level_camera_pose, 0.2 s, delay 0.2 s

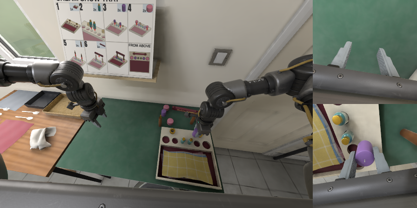R 234 558 277, 0 100 1, 10 -1 99, 35. L -303 492 312, 0 100 0, 15 0 99, 55. Base. Head 3 49. Camera 1443, 0 75 66, 100 0 0
R558639319500600501510499599035 L424623328500600500515500599055 B500500500 E500500

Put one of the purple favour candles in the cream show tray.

R562642312500600500515500599000
